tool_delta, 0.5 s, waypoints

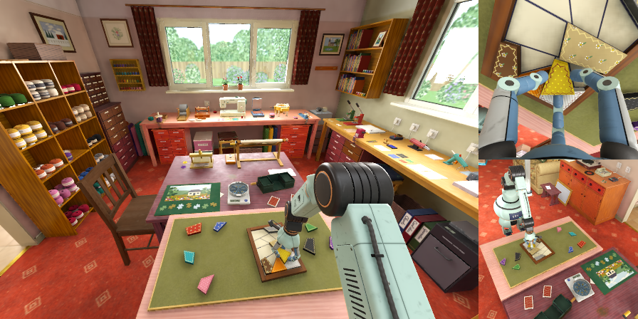R 196 744 467, -6 100 -1, 96 6 28, 41, tips 0 -26 147, 26 14 146, -26 15 146. Base. Head -6 30. Camera 794, 0 50 87, 100 0 0

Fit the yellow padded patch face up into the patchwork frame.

R500500500500500500509t500496500i503502500m496502500
